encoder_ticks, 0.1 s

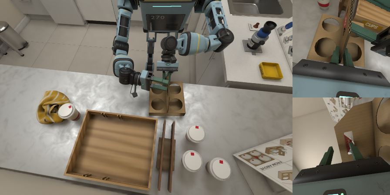R joints 81 9 -24 66 -78 60 27, 678 -5 154, 24 97 -1, 1 -1 -100, 52. L joints 107 13 -78 96 -146 90 76, 622 6 81, 72 0 -69, 0 -100 0, 14. Torso joints 388. Base. Camera 1021 -59 726, -43 -6 -90, -6 100 -4
2972,2152,1773,2803,1157,2732,2353,52,3260,2200,1159,3138,388,3073,2915,14,388,0,0,2048

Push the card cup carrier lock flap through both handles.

2970,2157,1778,2801,1163,2737,2348,52,3292,2205,1163,3157,395,3084,2915,19,388,0,0,2048
